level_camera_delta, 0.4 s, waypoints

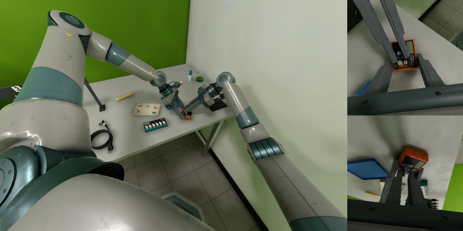R 76 495 487, -67 74 0, -1 0 -100, 13. L 61 528 482, 55 82 -16, -29 0 -96, 55. Camera 549, 0 75 66, 100 0 0

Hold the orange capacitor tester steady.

R502496500500500500510 L498495500500500500516
